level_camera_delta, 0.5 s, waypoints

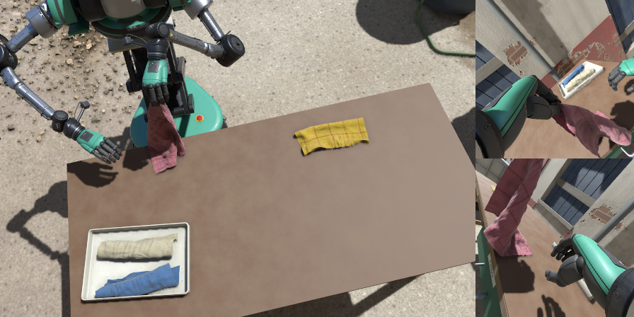R -541 1254 614, 48 84 -28, 72 -55 -42, 32, tips 15 24 124, 21 71 125, 4 70 125, -13 71 121, -28 73 109. L -349 1059 705, -3 92 -40, 8 40 91, 0, tips 15 -38 126, 20 -52 126, 4 -51 126, -13 -46 122, -27 -49 109. Base. Camera 2154, -6 91 42, 100 7 0

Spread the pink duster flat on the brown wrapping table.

R500500500500500500501t500500500m500500500l500500500 L492500470499500500500t502481493i499511496m500504498l500500500 B473514499
